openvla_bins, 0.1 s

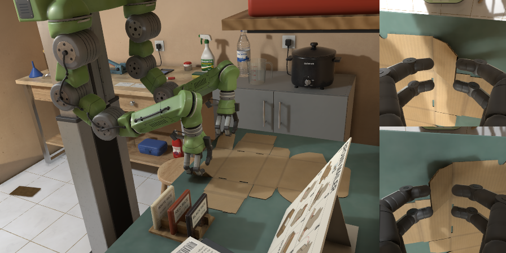R 37 142 1197, 17 83 53, 41 -54 73, 28, tips 18 -23 131, 18 20 131, -18 20 131, -18 -23 131. L 151 35 1413, 3 96 26, 44 -25 87, 29, tips 18 25 131, 18 -20 130, -18 -20 130, -18 24 131. Base. Camera 672, -9 -91 -41

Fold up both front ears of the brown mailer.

131 121 134 131 128 126 34 128 128 128 128 127 128 128 127 128 128 129 128 124 128 120 125 128 130 34 128 128 128 128 128 128 128 128 128 128 128 128 128 128 128
